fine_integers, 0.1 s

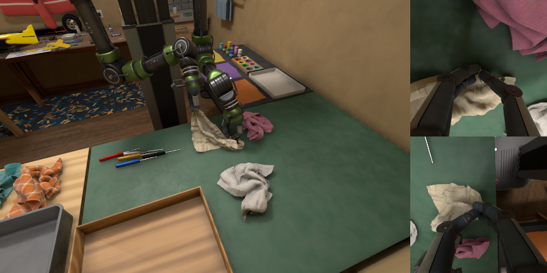R 328 94 122, 0 0 -100, -100 4 0, 0, tips 0 -4 144, 12 -2 146, -12 5 147. L 451 222 19, 1 0 -100, 88 47 0, 1, tips 0 9 146, 12 -7 147, -12 -11 147. Base. Camera 985 -63 600, -69 21 -70, 32 95 -4
32845,9367,12225,-21806,22587,7,0,0,-434,14438,1152,-210,14576,-1151,468,14700,45066,22177,1876,16193,26843,-2,69,0,901,14630,1152,-664,14721,-1151,-1092,14739,0,0,0

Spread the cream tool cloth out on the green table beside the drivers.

32856,9383,12222,-21820,22569,3,0,0,2042,12904,1151,-2074,13471,-1151,-1768,13415,45088,22199,1745,16192,26849,16,0,0,398,14541,1152,-68,14622,-1151,-990,14639,6,26,2
